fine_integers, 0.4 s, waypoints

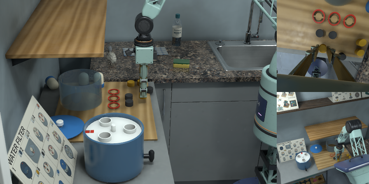R 717 -35 65, 1 1 -100, 0 -100 -1, 37. Camera 837 1749 946, -5 -89 -45, -100 5 0
71652,-3534,6468,-31355,-3,-85,3739

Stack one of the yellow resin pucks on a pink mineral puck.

73500,9047,13139,-31389,-25,9,2270
